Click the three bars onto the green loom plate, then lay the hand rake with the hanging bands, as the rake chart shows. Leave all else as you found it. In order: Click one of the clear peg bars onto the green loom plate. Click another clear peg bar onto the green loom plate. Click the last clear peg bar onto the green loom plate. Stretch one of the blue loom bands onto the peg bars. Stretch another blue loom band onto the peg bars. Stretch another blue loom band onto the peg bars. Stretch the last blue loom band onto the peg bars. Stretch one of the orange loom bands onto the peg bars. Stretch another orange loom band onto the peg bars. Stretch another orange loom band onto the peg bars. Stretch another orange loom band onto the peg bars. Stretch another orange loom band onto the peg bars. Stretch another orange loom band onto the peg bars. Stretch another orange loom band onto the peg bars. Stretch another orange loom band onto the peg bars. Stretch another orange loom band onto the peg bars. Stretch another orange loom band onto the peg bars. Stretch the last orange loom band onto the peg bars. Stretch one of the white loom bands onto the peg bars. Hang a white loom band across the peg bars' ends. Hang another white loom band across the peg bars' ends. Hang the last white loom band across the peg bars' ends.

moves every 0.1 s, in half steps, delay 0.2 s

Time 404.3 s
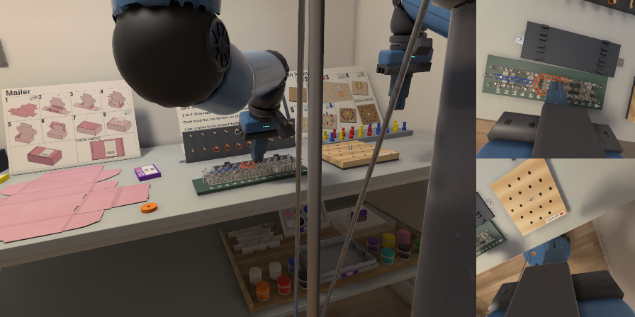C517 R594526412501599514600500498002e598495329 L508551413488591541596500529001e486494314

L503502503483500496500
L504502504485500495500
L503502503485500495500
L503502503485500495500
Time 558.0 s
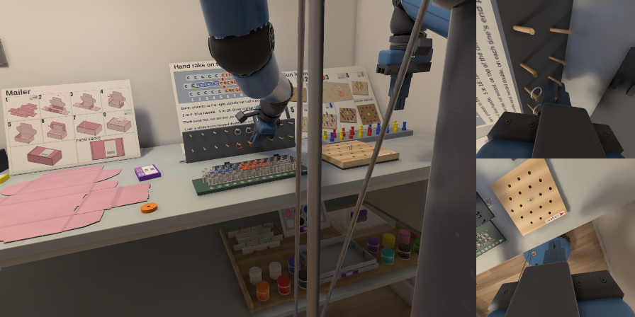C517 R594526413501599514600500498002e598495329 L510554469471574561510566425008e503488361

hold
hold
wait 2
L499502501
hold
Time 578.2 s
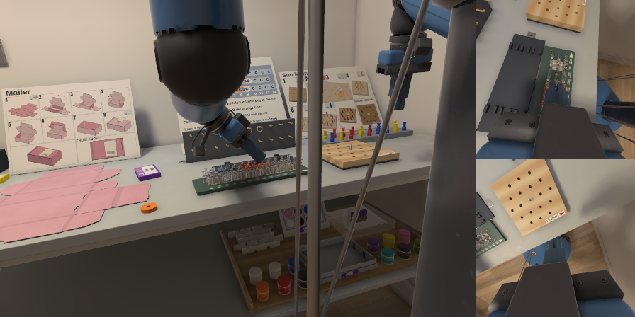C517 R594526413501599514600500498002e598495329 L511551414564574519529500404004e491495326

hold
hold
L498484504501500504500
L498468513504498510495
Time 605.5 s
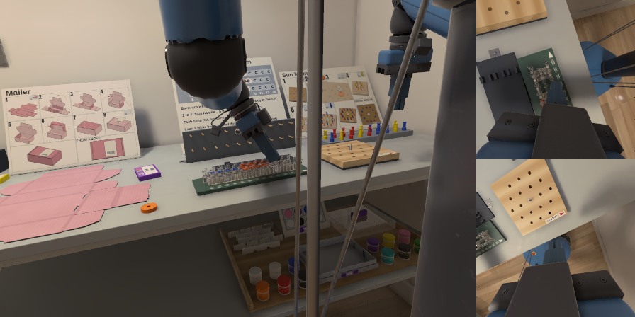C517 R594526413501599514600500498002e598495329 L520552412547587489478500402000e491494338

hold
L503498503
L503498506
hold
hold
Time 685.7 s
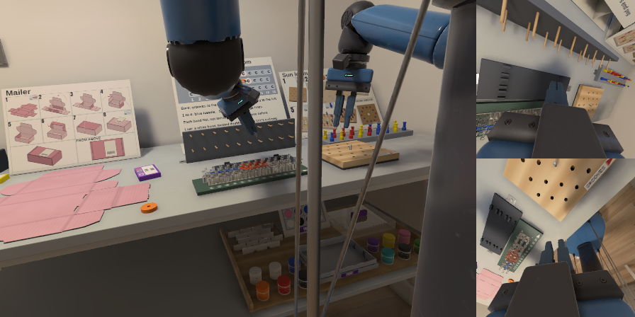C517 R560534411485599500588514455012e594494337 L508540445535585539580451535001e490494343

R448498518493526525500 L498504486488474478500
R448498515490526525500 L498504486487474477500
R450498514488526525500 L498502486485474478500
R450498516488526525500 L498502486485476478500
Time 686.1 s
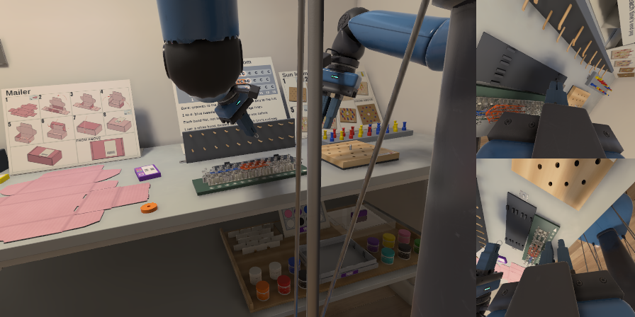C517 R550534415469595500576525440012e593494340 L507540443541583539563444553001e490494340

R450498516489524526500 L501504486485476478500
R448498515488524525500 L499504484484474477500
R448496515485524525500 L499504484483474478500
R450496516485522525500 L501502486484476480500
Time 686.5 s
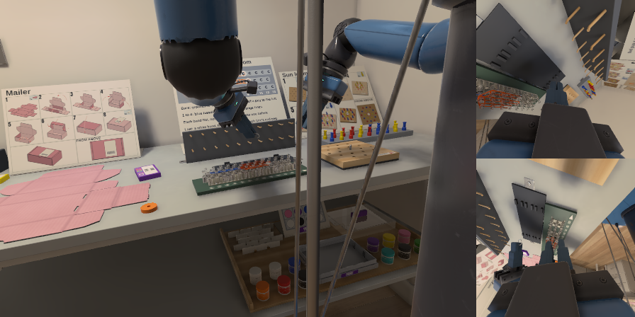C517 R538534419450586500555532423012e592493344 L507541439548579538538442572001e489495338

R451498515482520525500 L501502486483476478500
R451498515483520523500 L499502484483476478500
R458498520486516521500 L501504483483476478500
R467500520489512515500 L502504485483478478500
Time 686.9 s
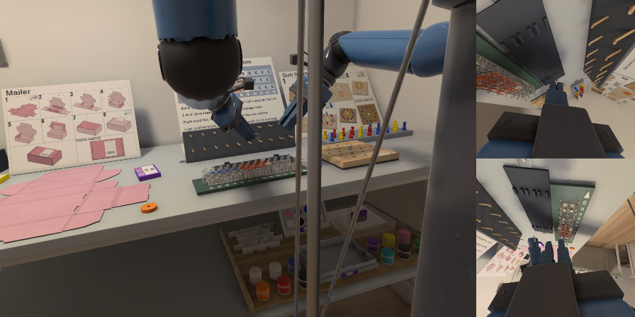C517 R528533422436577499538530412012e591492347 L507542436553576537516448584001e489495336

R475502520494506508500 L502502485481478477500
R481504520497502503500 L502502485480478478500
R485506522 L502502485480478478500
R487506518 L502502487481480479500
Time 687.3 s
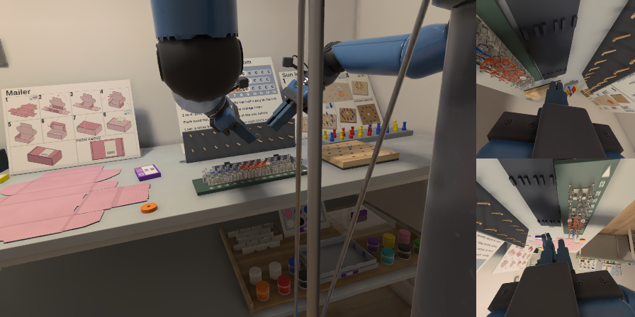C517 R519534427427569499526526407012e589490352 L507543432560571537490462592001e489495333

R493502510 L500502492489488488500
hold
hold
L500498500500500500500
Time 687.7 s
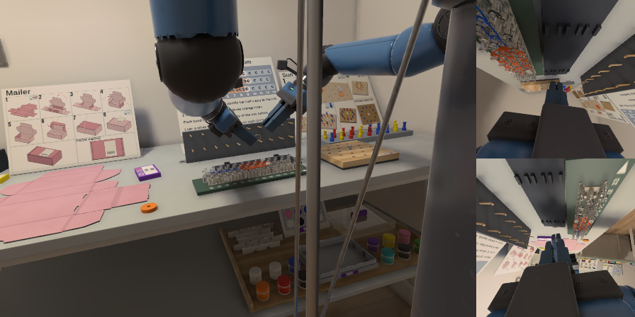C517 R517535431427569499526525407012e587488356 L507543430564568536475474593001e490495332

hold
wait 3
R493508498499504501500
R485516498499506501500
R483518496499506501500
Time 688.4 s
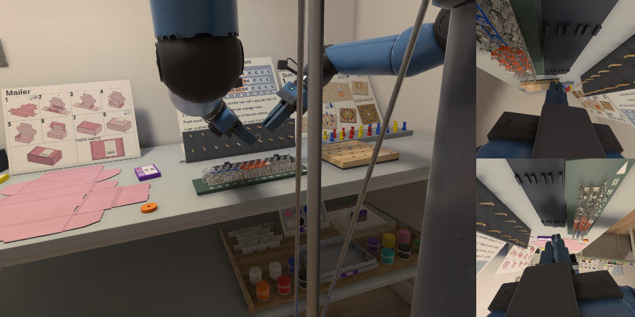C517 R517535431427569499525526407012e587488356 L507543430564568536475474593001e490495332

R485514498500506503500
R487512498499504501500
R490510498499502501500
R491508502
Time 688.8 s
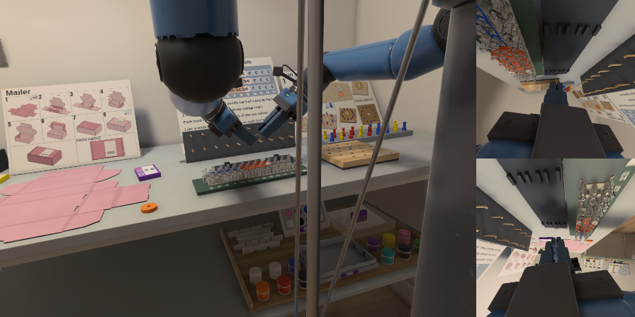C517 R513539430426567502521525405012e586489355 L507543430564568536475474593001e490495332

R493506501
hold
hold
R500500500500500500497
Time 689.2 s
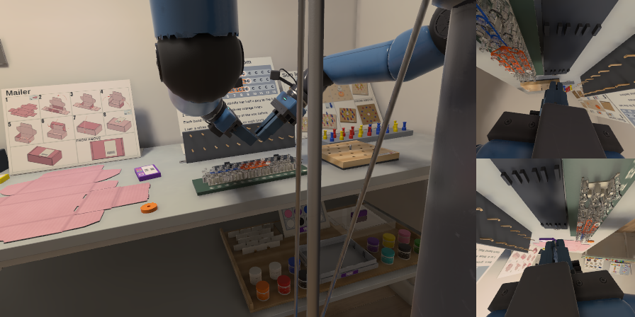C517 R511540430426567502520524405012e585488356 L507543430564568536475474593001e490495332

hold
hold
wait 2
R500498500500500500497
hold
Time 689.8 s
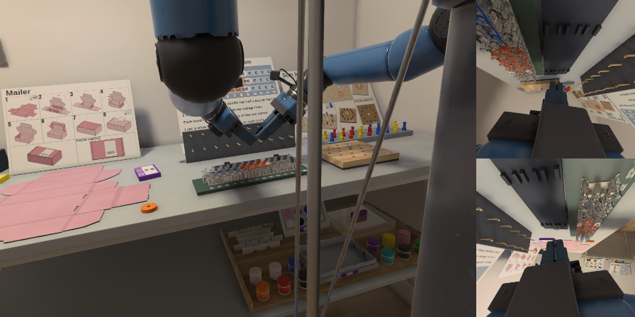C517 R511541430426567502520524405008e585488356 L507543430564568536475474593001e490495332

hold
hold
hold
L500500500500500500510
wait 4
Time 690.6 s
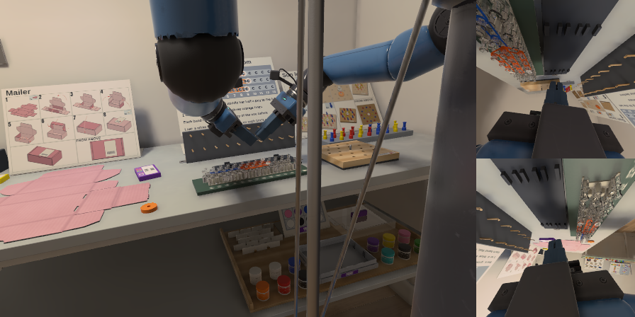C517 R511540430426567502520524405001e585488356 L507543430564568536475474593001e490495332

hold
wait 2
L497494497
L493490495
L490490493
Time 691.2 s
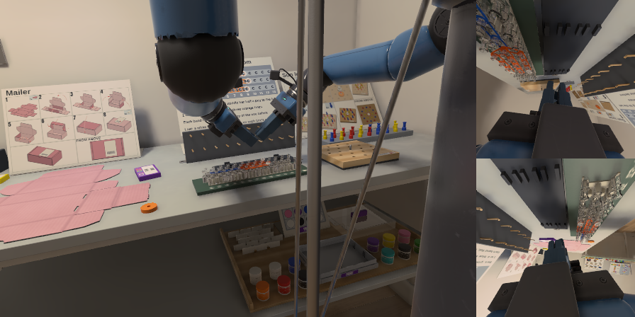C517 R511540430426567502520524405001e585488356 L507543430564568536475474593011e490495332

R501500499503500497500 L488488492
R500502494512490492500 L485482492
R500502489520478484500 L481478488499500501489
R502504485528470477500 L471480489500498506500
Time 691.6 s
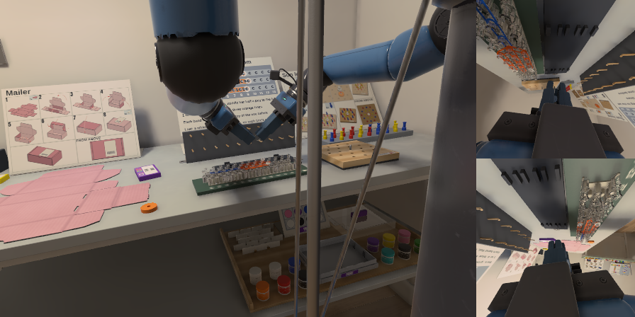C517 R512540430426568502520525405001e585488356 L505541429564568536475474593011e490495331

R502506482532462473500 L462484491498496510500
R502506479532456470500 L453490497496494517500
R502504479531454469500 L446496501496494525500
R504506480528452469500 L442500502496492528500
